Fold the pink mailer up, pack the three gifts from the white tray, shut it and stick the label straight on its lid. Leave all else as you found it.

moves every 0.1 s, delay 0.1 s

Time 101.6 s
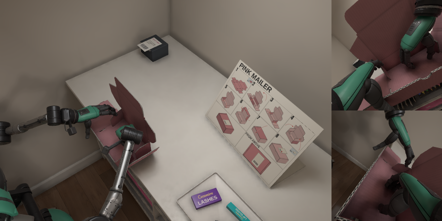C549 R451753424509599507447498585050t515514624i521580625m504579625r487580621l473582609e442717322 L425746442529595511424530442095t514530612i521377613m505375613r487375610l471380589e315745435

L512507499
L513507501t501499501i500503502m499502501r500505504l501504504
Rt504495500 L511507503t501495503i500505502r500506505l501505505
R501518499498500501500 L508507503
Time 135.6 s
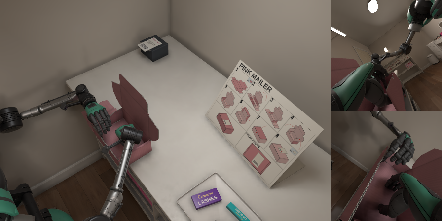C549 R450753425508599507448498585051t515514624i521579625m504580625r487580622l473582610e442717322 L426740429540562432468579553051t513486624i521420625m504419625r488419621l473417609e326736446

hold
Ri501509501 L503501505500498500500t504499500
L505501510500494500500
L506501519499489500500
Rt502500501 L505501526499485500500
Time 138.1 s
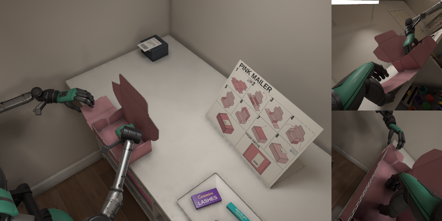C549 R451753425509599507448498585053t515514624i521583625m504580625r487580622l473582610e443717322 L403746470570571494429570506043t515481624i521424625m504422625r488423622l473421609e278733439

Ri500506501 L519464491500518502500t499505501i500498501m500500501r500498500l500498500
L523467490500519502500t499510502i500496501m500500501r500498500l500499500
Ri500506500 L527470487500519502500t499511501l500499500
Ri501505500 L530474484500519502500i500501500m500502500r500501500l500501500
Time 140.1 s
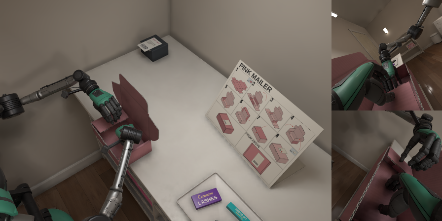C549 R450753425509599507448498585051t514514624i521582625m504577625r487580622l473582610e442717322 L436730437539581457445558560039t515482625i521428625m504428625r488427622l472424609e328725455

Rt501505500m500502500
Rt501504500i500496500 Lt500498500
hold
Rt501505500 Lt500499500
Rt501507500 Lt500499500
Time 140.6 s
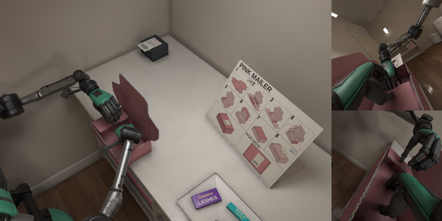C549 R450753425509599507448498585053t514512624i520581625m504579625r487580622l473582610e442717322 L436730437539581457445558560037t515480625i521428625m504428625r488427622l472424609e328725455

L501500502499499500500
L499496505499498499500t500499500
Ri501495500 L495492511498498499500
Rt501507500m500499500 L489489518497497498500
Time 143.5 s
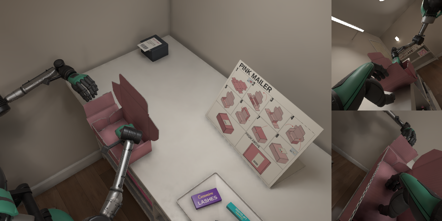C549 R450753425508599508448498585052t514513624i520581625m504579625r487580622l473582610e442717322 L407736474555566448452575545050t515486624i521421625m504420625r488420622l472418610e311726457

L516509483499501499500e504505496
L522508476498503499500e508506495
L527503471499504500500
L529498469501504501500t500502500i500498500m500499500r500498500l500498500
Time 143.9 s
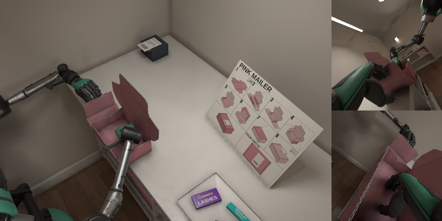C549 R450753425508599508448498585052t514513624i520581625m504579625r487580622l473582610e442717322 L412738467555565447454576545050t515486624i521421625m504420625r488420622l472418610e313728455

L530495469504503504500
L529497469508503508500t500502500i500497500m500498500l500497500
L525500474511502511500t500502500i500496500m500497500r500498500
L521503479513501512500t500502500i500495500l500498500
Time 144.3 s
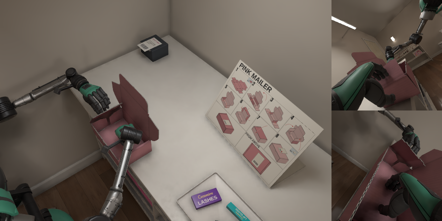C549 R450753425508599508448498585052t514513624i520581625m504579625r487580622l473582610e442717322 L424737453546573449451569554054t515488624i521419625m504419625r488418621l472415610e320728455

L517507486514500513500r500498500
L514509490514499514500i500499500r500499500
L510512493514499514500i500502500
L507513495514500513500t500497500i500503500m500502500r500503500l500502500e510485508
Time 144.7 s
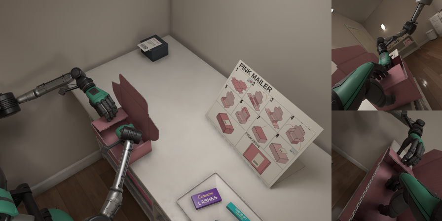C549 R450753425508599508448498585052t514513624i520581625m504579625r487580622l473582610e442717322 L429739447531589466440546565058t515489624i521415625m504417625r488416621l472414610e325723458

L505514498513500512500t501495500m500501500l500503500
L504514500512500511500t501492499i500503500m500502500r500505500l500505500
L503513501510500510500
L503512502509500510500
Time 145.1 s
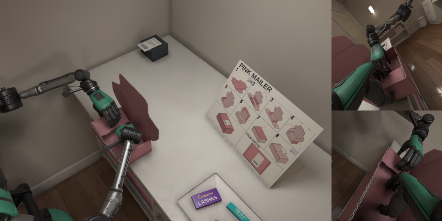C549 R450753425508599508448498585052t514513624i520581625m504579625r487580622l473582610e442717322 L430744447518597481435526571053t515486624i521418625m504417625r488419622l472417610e328719459

L502512502509500510500t500494500i500503500m500504500l500503500
L502511503509501509500i500503500m500504500
L501510504508502508500i500503500m500504500l500503500
L501508504507502506500t500496500i500503500m500504500r500502500l500503500
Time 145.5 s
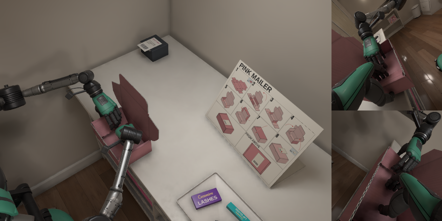C549 R450753425508599508448498585052t514513624i520582625m504579625r487580622l473582610e442717322 L430748448504600496433506574044t515480624i521421625m504420625r488421621l472421610e333716460

L500506505504503504500t500496500i500503500r500501500l500503500
L500504505501503501500t500496500i500503500m500503500l500503500
L500502506498503499500t500496500i500504500m500503500r500501500l500503500
L500501505497502498500m500504500
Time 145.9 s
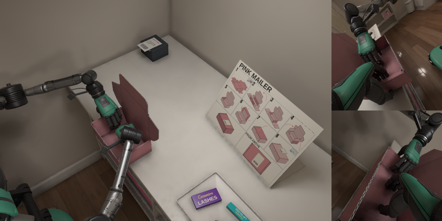C549 R450753425508599508448498585052t514513624i520582625m504579625r487580622l473582610e442717322 L429750449500600500436500577037t515476624i521424625m504423625r488422621l472425610e335715460

Lt500497500i500504500l501502500
Li500505500m500505500l501503500
R501501501500500500500 Lt500497499i500505499r500501500
Lt500497499i500505499m500505499l500503500
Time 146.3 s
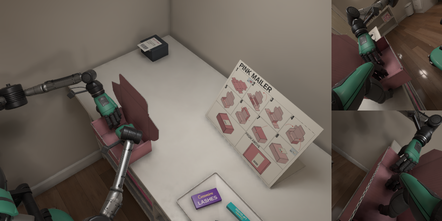C549 R450753425508599508448498585052t514513624i520582625m504579625r487580622l473582610e442717322 L429750450501600498437502578033t516473624i521426626m504424625r488423622l473427610e334715460

Rt501504500 Lt500497499i500504499l500502500
R500502500 Lt500495499i500503500m500503500r500501500
L500500499t500494499i500503500m500503500
Rt500499500 Lt501493499i500504500r500501500
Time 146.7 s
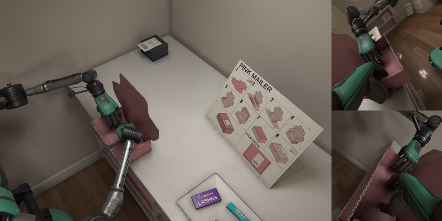C549 R450753425508599508448498585046t515518624i521579626m504579625r487580622l473582610e442717322 L429750450501600498437502578029t515472623i521429625m504427625r488424622l473430610e334715460

R501507499499500500500 Lt501492498i500505499m500504499r500501500l500501500
R501514497498500500500t500498500 Lt501490498i500505499m500505499r500502500l500502500
R501517496i500501500 Lt501488497i500506499
R502517496497500500500 Lt502487497m500504499r500502500l500502500
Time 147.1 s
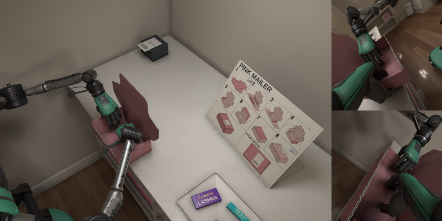C549 R450753425508599508448498585046t515518624i520578625m504579625r487580622l473582610e442717322 L429750450501600498437502578025t515471623i521431625m504430625r488425622l473432610e334715460

R502517497 Lt503486496i500505499m500504499r500502500
Rt501497500m500501500 Lt503485496i499506499m500505499l500502500
Rt501497501 Lt503484495i499507498r500502500
L500500500496501497500t504482494m500505499r500502500
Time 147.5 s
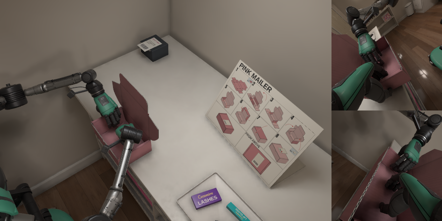C549 R450753425508599507448498585046t514518624i520579625m504579625r487580622l473582610e442717322 L429750450501600498437502578022t514470623i521433625m504431625r488427622l473433610e334715460

L497499502491503493500t504481494i500508498m500505499r500502500l500501500
L496498504487504490500t504480493r500503500
L497498504486503489500t505480493i500509498m500506498l500502499
L498498504489502491500t505480493i500511497m501507498r500503499l500503499
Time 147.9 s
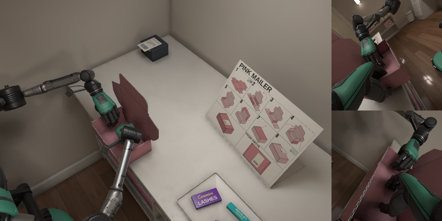C549 R450753425508599507448498585046t514518624i520579625m504580625r487580622l473582610e442717322 L428750451509599488441515579020t514468623i521433625m504432625r488430621l472434610e331717460

L499499503492502494500t505480493i500512497r500503499
Lt505479492i500513496m501508497
L501499502498500499500t505477491i499514496m500508497
L501498501t505476491m500509497
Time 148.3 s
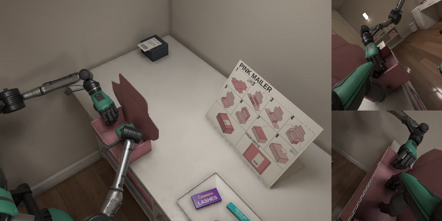C549 R450753425508599507448498585046t514518624i520579625m504580625r487580622l473582610e442717322 L427750451517595476445530578018t515467623i521433625m504433625r488432621l472434609e330720458

L501498501501500501500t505475490i499515495
L501498501503500503500
L502498500506500505500t506473489i500516495m500509497r500502500
L502498500507500506500t506472488i500517495m500510497
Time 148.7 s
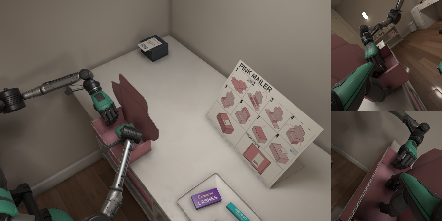C549 R450753425508599507448498585046t514518624i520579625m504580625r487580622l473582610e442717322 L427750451516596478445527579017t515466623i521433625m504433625r488432621l472434609e331719459

L502498500507501505500t506471487i499518494m500511496r500502500
Lt506469486i499519494r500503500
L501499501502500502500t506468485i499520494m501512496l500502500
Lt506467484i500520493r500503499
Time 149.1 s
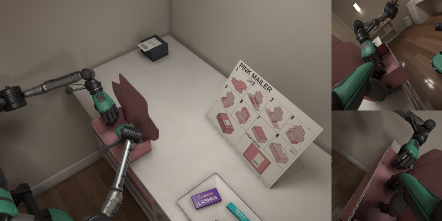C549 R450753425508599507448498585046t514518624i520579625m504580625r487580622l473582610e442717322 L428749451510599486445517582017t515466623i520434625m503434625r488433621l472436609e332717459

Lt506466483i499521493r500504499
Lt506465482l500502500
Lt506464481i499521492m500512495
L501500501502499501500t507463480i500522492l501502500
L502500500503497502500t507462480m501513495l501503500
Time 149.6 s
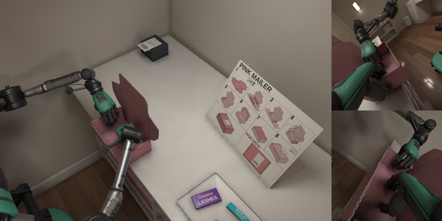C549 R450753425508599507448498585046t514518624i520579625m504580625r487580622l473582610e442717322 L428749451509599487444516582017t515466624i520434625m504434625r488434621l472437609e333717459

L502500499504496504500t506465483i500520493m501512496
L503500498505496505500t503483494i499509498m500505499r500501500l500501500
L503500497506495505500t500499500i499500500m499500500r500501500l499500500
L503500497506495505500t500499499i499498500m499499500r500499500l500498500
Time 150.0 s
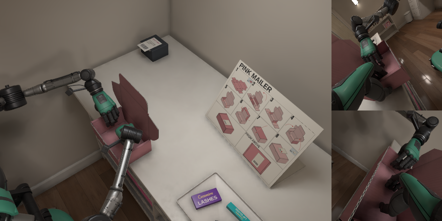C549 R450753425508599507448498585046t514518624i520579625m504580625r487580622l473582610e442717322 L428749450506600492441510580017t515468624i521436625m504435625r488435621l473437610e333716460

L504501497505495505500t501497499i500499500m499500500r500501500l500500499
L504501498504497504500t501496499i500499500m500499500r500499500l500499500
L503501499503498503500t501496499i500499500
L502500501500500500500t502495499i500501500r500499500
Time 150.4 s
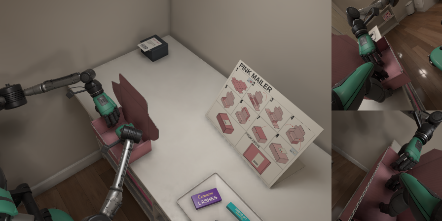C549 R450753425508599507448498585046t514518624i520579625m504580625r487580622l473582610e442717322 L428749450500600500436500577022t514472625i520434625m503434625r488434621l472437609e334715460

L501500503497502498500t502496499m501500500r500499500l500501500
L499499505494503496500t502497500i501505500
L499499506492503494500t501488497i500505499m501503499r500501500
L498499507489503491500t503473490i500513495m500508497r500503499
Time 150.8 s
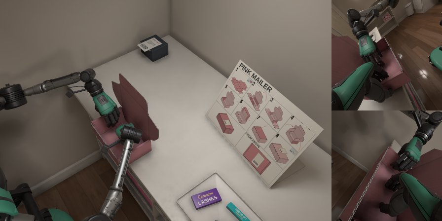C549 R450753425508599507448498585046t514518624i520579625m504580625r487580622l473582610e442717322 L428748450504600495438506578022t515471625i521434626m504433626r488433621l472436610e332716460

L498499508486503489500t505461481i499521492m500512496r500505499
L498499507486503490500t505462480i499522490m500512495r500505499l501503499
L499498506488502491500t504464481i499523490l501506499
L500498505492501494500t504466482i499523490m501512495r501506499
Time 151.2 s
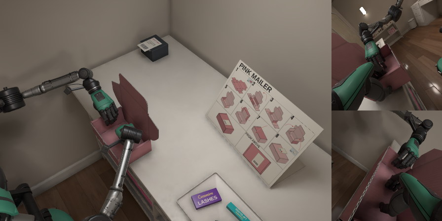C549 R450753425508599507448498585046t514518624i520579625m504580625r487580622l473582610e442717322 L427748451516596477444528578011t516463622i521437625m504436625r487435621l472435610e330720458

L501497503496500497500i499521492l501506499
L502497501498500499500t503470484l502507498
Lt503469484m500507498r500503499
L502497501500499500500e499496503
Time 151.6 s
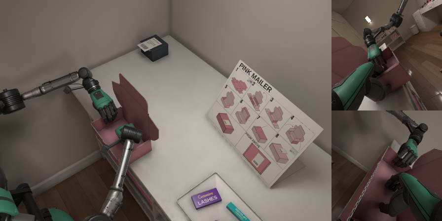C549 R450753425508599507448498585046t514518624i520579625m504580625r487580622l473582610e442717322 L427748452520594472446534577004t516461622i521442624m504441623r488439620l472437609e330721458

L502498501503499502500
L502499500506500504500
L503501500509500506500
L503502500509500507500i499518492m501508496
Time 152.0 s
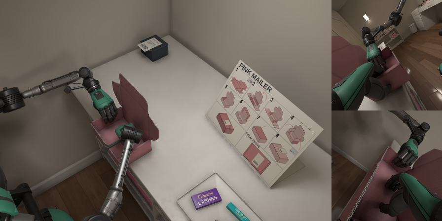C549 R450753425508599507448498585046t514518624i520579625m504580625r487580622l473582610e442717322 L427748452516596476446529579003t516460622i521442624m504441624r488440620l472438609e330719459

L503502500508500506500
hold
hold
L501503501t501468483r500502500l501503500
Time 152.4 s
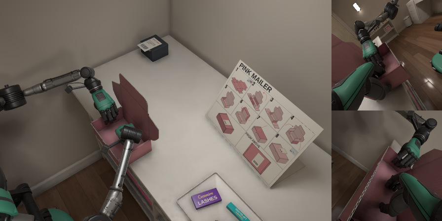C549 R450753425508599507448498585046t514518624i520579625m504580625r487580622l473582610e442717322 L427748452509599487445516582003t516460622i523442624m505442623r488440620l473440608e332716460

hold
hold
L501504500
L501505500t501469483r500503499l501504499
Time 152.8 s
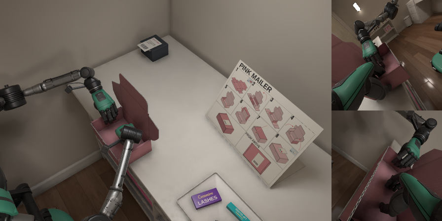C549 R450753425508599507448498585046t514518624i520579625m504580625r487580622l473582610e442717322 L427748452510599487445516582003t516460623i523442624m505442623r488441620l473440609e332716460

L501505500500500501500
hold
hold
R502512497 Lt500472486i497515494m500507497l502504499
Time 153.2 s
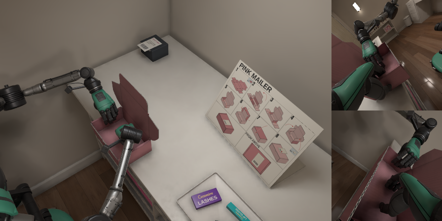C549 R450753425508599507448498585046t514518624i520579625m504580625r487580622l473582610e442717322 L427748452509599487445516582003t516460622i523442624m505442623r488441620l473440609e332716460

R502505497498499500500 Lt499479491i498511496m500505498
R501491497 Lt497486495i498507498m499503499r501501500l502503499
R499474497 Lt497489496i500505498m499502499
R497458498500501500500t500498500i501500500 Lt496492497i499504499m500501499l501502499
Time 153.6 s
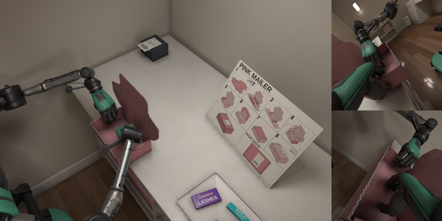C549 R450751424508600506447499585049t515516625i521580625m504580625r487580622l473582610e443715322 L427748452509599487445516582004t515461623i521442624m504441623r488441620l473441609e332716460

R494455497501503500500t500499500 Lt497494498
R492465497502507502500 Lt497495498i500504499m500501500l501501500
R490476497503511503500 Lt498496499i500504499m500501500
R488487497504515504500i500499500 Li500503499r499500500
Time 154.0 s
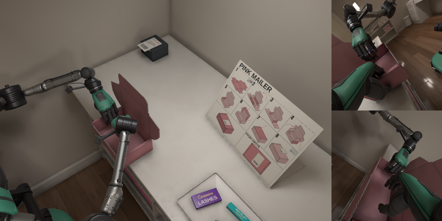C549 R448736423508599507451498587050t515515625i521580625m504580625r487580622l473582610e445712321 L427748452509599487445516582005t515462623i520441624m504441623r488441621l473441609e332716460

R487492496505518504500t500501500r500499500l500499500e501503481 Lt499496499
R486495496505519504500t500505499i500497500m500499500 Lt499495499l500501499
R486495496505518504500t500501500i500499500
R486495497505518505500 Lt500495499r500499500
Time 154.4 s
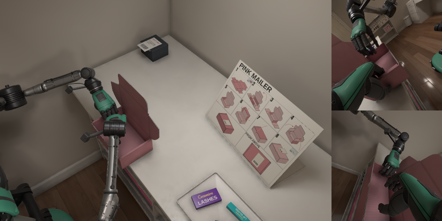C549 R443731422505599512474490596049t515516624i521579625m504580625r487580622l473582610e445713314 L427749452509599487445516582006t514462623i520441624m504441623r488441621l474441609e332717460

R486495497505519505500t500498500 Ll499500500
R485497498505519504500
R484498500506518502500t500499500i500501500 Lm500502500
R480501504506518501500 Ll500501500
